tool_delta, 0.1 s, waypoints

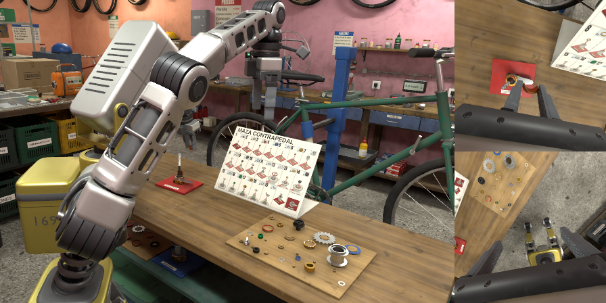R 88 165 851, 0 100 0, 15 0 -99, 110. L -142 463 1509, 17 96 22, 79 0 -61, 29. Base. Camera 661, 1 31 95, 100 -3 0

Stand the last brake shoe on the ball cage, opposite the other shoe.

R499499500500500500500 L500500500500500500471 B500500517
